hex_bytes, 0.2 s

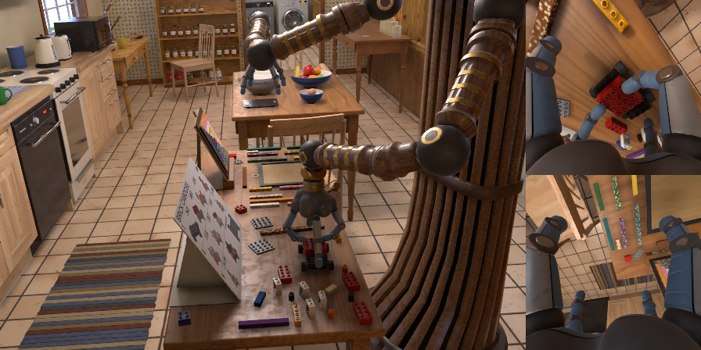R -18 523 2237, 0 100 0, -83 0 -56, 195, tips 0 -110 179, 109 0 179, 0 109 179, -109 0 179. L 122 789 1323, 0 100 0, 100 0 2, 47, tips 0 33 160, 117 0 176, 0 -34 160, -117 0 176. Base. Camera 1598, -2 39 92, 100 4 0

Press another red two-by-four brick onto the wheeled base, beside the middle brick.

8037FB7FD8008008000008008008008008008008008008008008008007FF7CE802800800800D5F8008067F482B8007E88008008007D18007E9800800800
